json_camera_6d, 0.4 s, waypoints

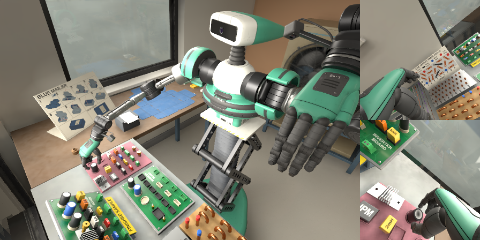R -421 218 983, 0 82 57, -72 39 -57, 23, tips 15 20 125, 15 73 125, 7 43 74, -10 40 66, -21 39 59. L 202 44 366, 0 82 57, 73 -39 56, 96, tips 15 12 123, 21 -106 124, 4 -106 125, -13 -107 122, -28 -104 102. Base. Camera 783, 0 -82 -57
{"right": {"position": [-0.421, 0.218, 0.983], "rotation": [0.694, 0.406, -0.595, -0.720, 0.394, -0.571], "gripper": 0.023, "thumb": [0.015, 0.020, 0.125], "index": [0.015, 0.073, 0.125], "middle": [0.007, 0.043, 0.074], "ring": [-0.010, 0.040, 0.066], "little": [-0.021, 0.039, 0.059]}, "left": {"position": [0.202, 0.044, 0.366], "rotation": [-0.686, -0.418, 0.595, 0.727, -0.390, 0.565], "gripper": 0.096, "thumb": [0.015, 0.012, 0.123], "index": [0.021, -0.106, 0.124], "middle": [0.004, -0.106, 0.125], "ring": [-0.013, -0.107, 0.122], "little": [-0.028, -0.104, 0.102]}, "base": [0.000, 0.000, 0.000]}

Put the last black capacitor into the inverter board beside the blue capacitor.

{"right": {"position": [-0.421, 0.221, 0.984], "rotation": [0.698, 0.413, -0.585, -0.716, 0.394, -0.576], "gripper": 0.017, "thumb": [0.015, 0.026, 0.124], "index": [0.015, 0.069, 0.125], "middle": [0.007, 0.044, 0.074], "ring": [-0.010, 0.040, 0.066], "little": [-0.022, 0.039, 0.059]}, "left": {"position": [0.202, 0.043, 0.365], "rotation": [-0.686, -0.417, 0.596, 0.727, -0.391, 0.564], "gripper": 0.096, "thumb": [0.015, 0.012, 0.123], "index": [0.021, -0.106, 0.124], "middle": [0.004, -0.106, 0.125], "ring": [-0.013, -0.107, 0.122], "little": [-0.028, -0.104, 0.102]}, "base": [0.000, 0.000, 0.000]}
